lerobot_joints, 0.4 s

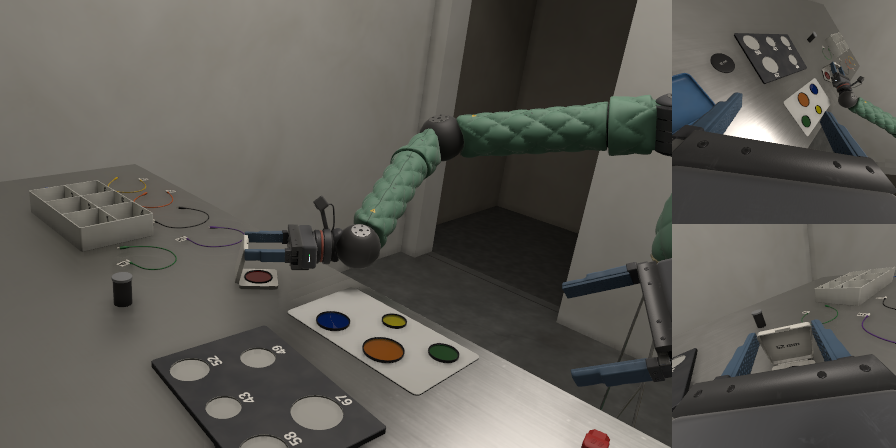R joints 76 32 -98 91 -20 -61 -73, 1012 -80 75, 100 3 -2, 3 -100 0, 74. L joints -9 66 21 132 -104 54 31, 640 431 210, 74 -44 -50, -25 -88 40, 110. Torso joints 587. Camera 1005 981 539, -13 -92 -36, -99 11 9
{"right_j1.pos": 76.3, "right_j2.pos": 31.5, "right_j3.pos": -97.7, "right_j4.pos": 90.6, "right_j5.pos": -19.9, "right_j6.pos": -60.6, "right_j7.pos": -73.4, "right_grip.pos": 67, "left_j1.pos": -8.8, "left_j2.pos": 66.2, "left_j3.pos": 20.9, "left_j4.pos": 132.0, "left_j5.pos": -104.4, "left_j6.pos": 53.6, "left_j7.pos": 31.0, "left_grip.pos": 100, "t1.pos": 586.6}

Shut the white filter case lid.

{"right_j1.pos": 78.2, "right_j2.pos": 33.3, "right_j3.pos": -98.1, "right_j4.pos": 95.6, "right_j5.pos": -4.7, "right_j6.pos": -61.4, "right_j7.pos": -81.3, "right_grip.pos": 66, "left_j1.pos": -8.9, "left_j2.pos": 66.2, "left_j3.pos": 21.0, "left_j4.pos": 132.0, "left_j5.pos": -104.4, "left_j6.pos": 53.6, "left_j7.pos": 31.0, "left_grip.pos": 100, "t1.pos": 586.4}
